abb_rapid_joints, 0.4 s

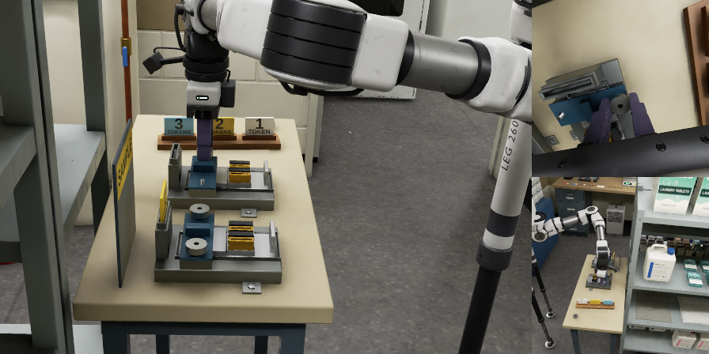R joints -10 104 95 107 78 81 -74, 588 -335 56, 0 0 -100, -38 -92 0, 25. Torso joints 624. Base. Camera 892 637 511, -35 -83 -44, -93 37 5
MoveAbsJ [-9.7,104.2,95.4,107.3,77.9,80.6,-73.5], vmax, fine, tool0;
g_MoveTo 25.3;
Set_torso [623.9];
Set_base [0.0,0.0,0.0];

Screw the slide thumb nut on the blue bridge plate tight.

MoveAbsJ [-9.8,101.0,93.1,107.1,80.2,83.9,-19.7], vmax, fine, tool0;
g_MoveTo 17.5;
Set_base [0.0,-0.2,0.0];
